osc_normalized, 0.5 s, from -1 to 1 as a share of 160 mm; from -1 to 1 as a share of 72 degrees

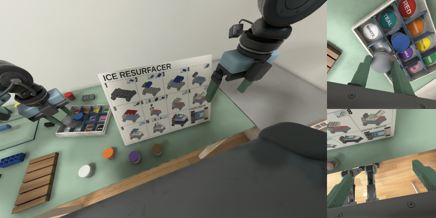R 366 -280 244, 0 0 -100, 0 -100 0, 110. L 554 276 97, 0 0 -100, 48 -88 0, 37. Base. Camera 204 -24 477, 57 -20 -80, -33 -95 0

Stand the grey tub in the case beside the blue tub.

[0.000, 0.000, 0.000, 0.000, 0.000, 0.000, -1.00, -0.002, 0.005, -0.271, 0.000, 0.000, 0.000, 0.42, 0.000, 0.000, 0.000]
